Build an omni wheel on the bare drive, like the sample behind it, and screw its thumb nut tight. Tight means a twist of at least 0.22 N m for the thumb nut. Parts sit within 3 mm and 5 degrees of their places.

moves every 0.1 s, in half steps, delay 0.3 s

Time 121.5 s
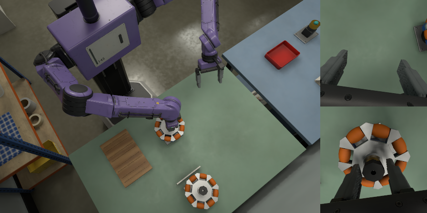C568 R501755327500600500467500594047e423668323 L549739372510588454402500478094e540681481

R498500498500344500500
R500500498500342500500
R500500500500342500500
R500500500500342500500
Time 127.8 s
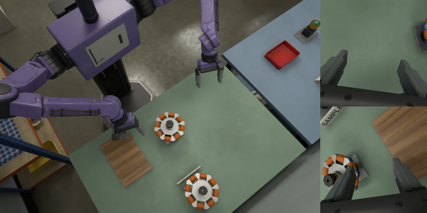C568 R461742311534590472407529477068e372651316 L549739372510588454402500479094e540681481

hold
hold
hold
hold
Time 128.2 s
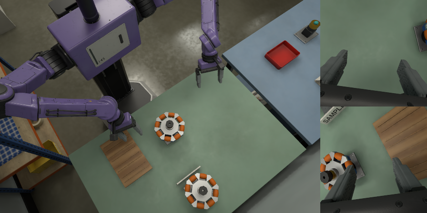C568 R460742311535589472408528473068e368651317 L549739372510588454402500478094e540681481

hold
hold
hold
hold
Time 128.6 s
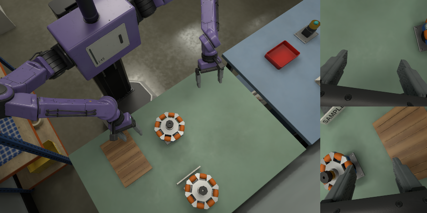C568 R460742310535589472408528473068e368651317 L549739372510588454402500478094e540681481

hold
hold
hold
hold
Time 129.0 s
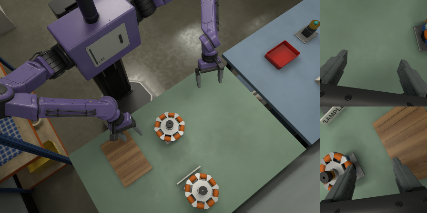C568 R460743310535589472408528473068e368651317 L549739372510588454402500478094e540681481

done
